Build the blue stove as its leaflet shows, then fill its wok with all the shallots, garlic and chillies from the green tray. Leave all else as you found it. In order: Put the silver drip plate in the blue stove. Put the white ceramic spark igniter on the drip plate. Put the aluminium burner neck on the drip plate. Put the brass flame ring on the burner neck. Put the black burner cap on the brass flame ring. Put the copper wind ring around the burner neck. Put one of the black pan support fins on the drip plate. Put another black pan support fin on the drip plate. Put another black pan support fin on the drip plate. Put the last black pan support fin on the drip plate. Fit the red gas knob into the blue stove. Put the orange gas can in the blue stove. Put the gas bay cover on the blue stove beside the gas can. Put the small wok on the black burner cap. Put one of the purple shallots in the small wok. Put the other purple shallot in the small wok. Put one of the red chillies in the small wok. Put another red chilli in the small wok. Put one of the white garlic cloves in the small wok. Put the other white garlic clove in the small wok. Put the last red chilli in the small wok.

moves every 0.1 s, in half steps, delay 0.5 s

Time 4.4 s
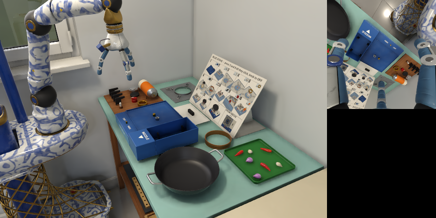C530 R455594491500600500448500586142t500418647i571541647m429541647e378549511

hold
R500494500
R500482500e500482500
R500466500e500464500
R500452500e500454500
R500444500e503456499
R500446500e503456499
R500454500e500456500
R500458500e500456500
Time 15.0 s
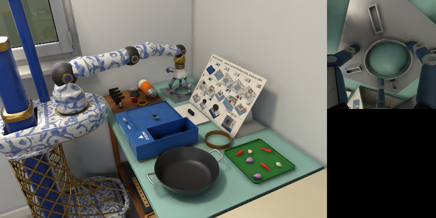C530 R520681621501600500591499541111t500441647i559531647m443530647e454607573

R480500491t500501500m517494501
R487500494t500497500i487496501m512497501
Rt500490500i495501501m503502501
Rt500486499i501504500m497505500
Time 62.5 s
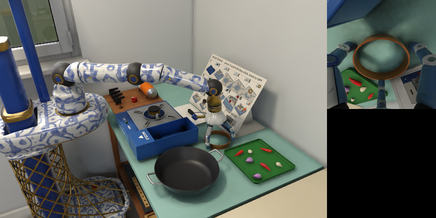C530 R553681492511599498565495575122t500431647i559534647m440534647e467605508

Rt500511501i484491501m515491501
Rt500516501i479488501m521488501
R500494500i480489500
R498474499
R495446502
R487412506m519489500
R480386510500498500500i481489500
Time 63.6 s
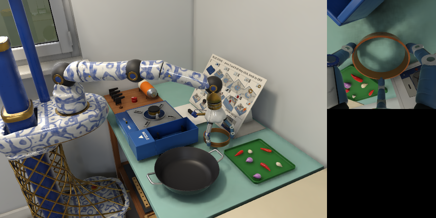C530 R553675492511599498565495575113t500435647i555531647m445532647e467600508

R394444556
R382472561501498503500
R377490563501496503500
R377496563
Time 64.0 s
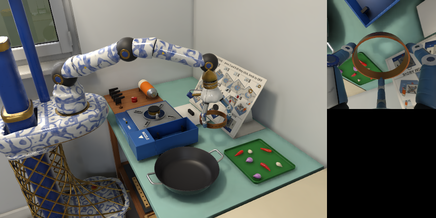C530 R547651495512599498564494576113t500434647i555531647m445531647e460575509

R378500564
R378504564499498504500
R384522559499496504500
R392546554501496503500
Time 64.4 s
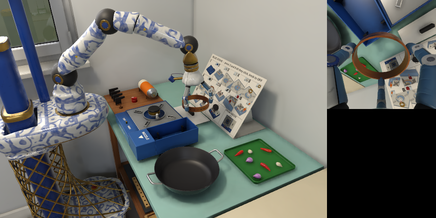C530 R527638506512599498563494578113t500434647i555531647m445531647e442549513

R417574543501496503500
R443590531
R469580517
R485556507
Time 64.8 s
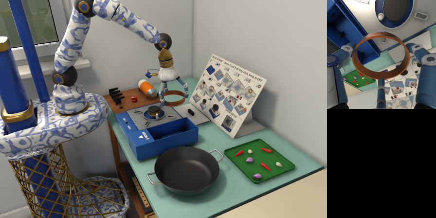C530 R499639521512599498561494579113t500434647i555531647m445531647e420533521

R495526502
R497508501
R500500500
hold
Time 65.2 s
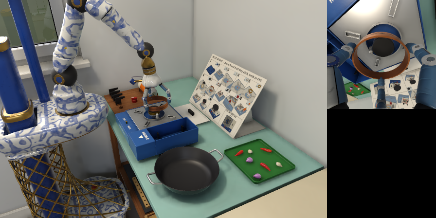C530 R484652528511599498560494580113t500434647i555531647m445531647e419532523

hold
R500504500
R501508503
R501512503
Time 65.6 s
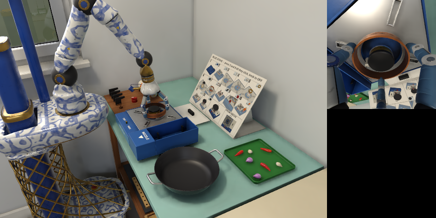C530 R482660529511599499560495580113t500434647i555531647m445531647e424535524

R500512500
R500510500
R500510500i481488500m519489500
R500510500
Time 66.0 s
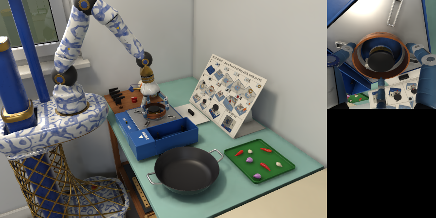C530 R482660529511599499560495580113t500434647i555531647m445531647e424535524

R498510499
R500508500
R500504500
hold
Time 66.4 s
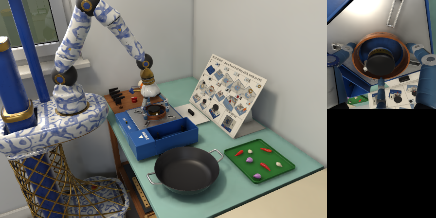C530 R482663530511599499560495580113t500434647i555531647m445531647e426536524

hold
Rt500511501i487492501m513492501
R500500500t500503500i496498500m504498500
Rt500499500i501500500m499500500
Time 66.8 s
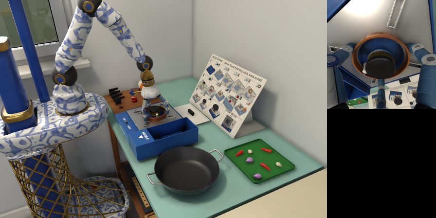C530 R482665530511599499560495580113t500434647i555531647m445531647e428537524

Rt500499500i501501500m499501500
Rt500498500i501501500m499501500
R500496500t500498500i502501500m498501500
R494478504500498500500t500496500i503502500m497502500
R486460510499494502500t500497500
R473466524499486502500t500499500
R461484539499478504500t500501500i501501500m499501500
R455496550497474503500i501501500m499501500
R453498551497474503500t500505500i498500500m502499500
R451500551499474504500t500510500i493497500m507496500
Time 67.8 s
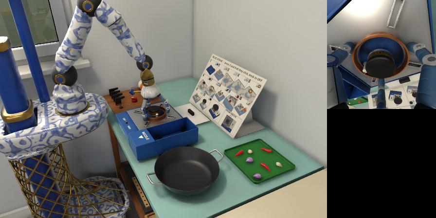C530 R482663530511599499559495580121t500430647i559533647m442533647e426536524

R451500549499474504500t500512500i490495500m510494500
R453500549499472504500t500509500i491495500m510494500
R453500551499472504500t500505500i491494500m510494500
R453500551501474504500t500504500i491494500m510494500
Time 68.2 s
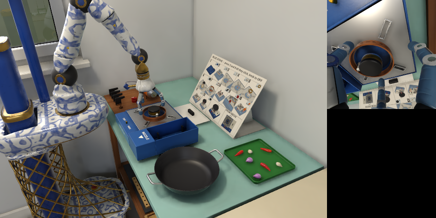C530 R475658537509600499548497588124t500429647i561534647m440535647e419532526

R453498551501474504500t500505500i490494500m510494500
R453500549499472504500t500507500i490494500m510494500
R453500549499474504500t500508500i490494500m510494500
R453502549501474504500t500508500i489494500m511494500
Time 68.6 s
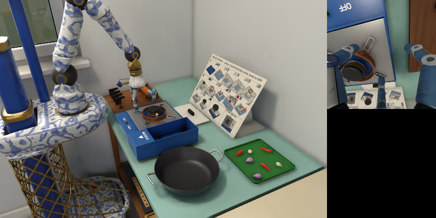C530 R465658548508600499530499595102t500441647i552530647m449529647e415531530

R453502549501474504500t500510500i489494500m511494500
R453506551501472504500t500512500i489494500m511494500
R453508551501472504500t500512500i489494500m511494500
R453510549501474504500t500513500i495497500m505497500
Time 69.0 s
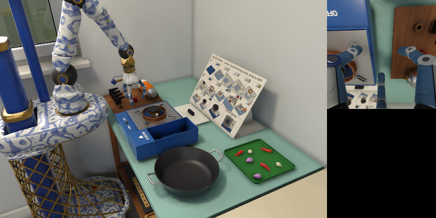C530 R455658559506600499511500599080t500447647i540523647m461522647e412530533

R453510549501474503500t500513500i494497500m504497500
R455512550501474503500t500502500i496498499m504498499
R456512548501474504500t500505498i489494496m510494496
R460512543501476504500t500504500i499499500m501500500
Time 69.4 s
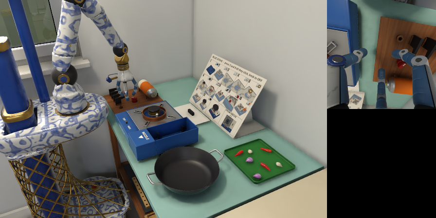C530 R445659570504600499491501600053t500460647i528516647m474515647e410530536

R465510534501480503500t500507498i495497498m505497498
R480506521502488501500t500500501i504502502m496502502
Rt500500501i503502501
Rt500500501
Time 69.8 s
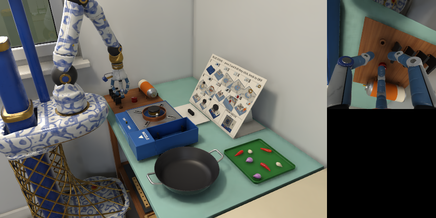C530 R435661580502600500472501596032t500474647i520512647m480511647e411531541

hold
R500502500m499501500
R499518502
R501536503497498501500t500503500i498499500m503498500
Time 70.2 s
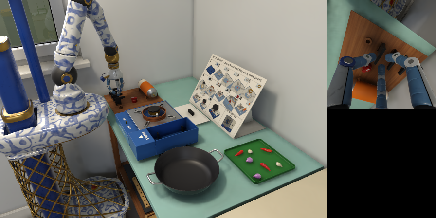C530 R428663588500600500459500591022t500478646i515509645m485509645e413532546

R501542503t500505500i496497500m505497500
R500536500t500505500i496497500
R498520499t500505500i495497500m505497500
Rt500505500i495498500m505497500
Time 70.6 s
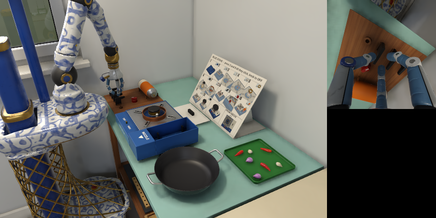C530 R428664588500600500459500591028t500478647i519511647m481511647e413533546

Rt500505500i495498500m505497500
Rt500500499i495497500m501499500
Rt500500499i495496499m500499499
Ri495496499
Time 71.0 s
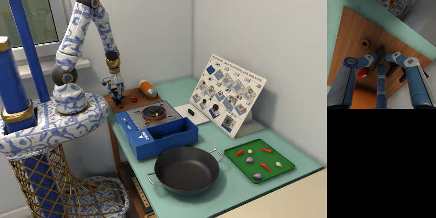C530 R428671588499600499458500591020t500482647i516509647m485509647e418537552

Ri498498499m503498499
Rt500507497i494496496m509495496
Rt500512494i489493492m514492492
Rt500515492i486491490m515491490
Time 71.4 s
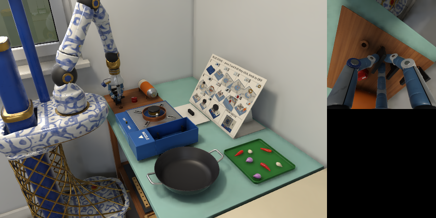C530 R428672588499600499458500591012t500485647i511507647m489507648e418537553

R501496498t500514493m511491492
R504476495502498501500i488490492
R509454486504496501500i489490492m510491493
R526438456505486504500
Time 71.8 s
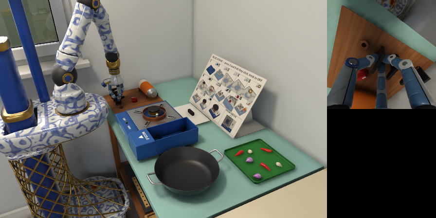C530 R428672588499600499458500591008t500484647i507505647m491506646e418537553

R544432428509478505500
R557430410512472508500
R560434400514470509500i490490492m509490493
R563448397514468509500
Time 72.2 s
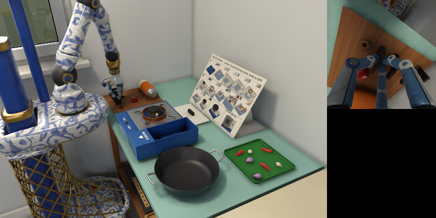C530 R428670588499600500458500591004t500486646i506505645m494505645e418536551

R567460392514468509500
R570476389514468507500
R572490385514468507500i491489493m509490493e541514438
R570500383515470505500e556522424
